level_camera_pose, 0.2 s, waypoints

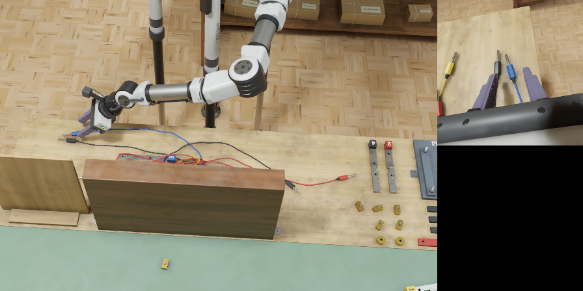R -390 1552 1099, -71 70 -4, -6 0 100, 44. Base. Camera 1596, 2 83 55, 100 -3 0
R403888525429570496494500600044 B500500500

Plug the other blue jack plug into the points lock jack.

R402889525429570496494500600044
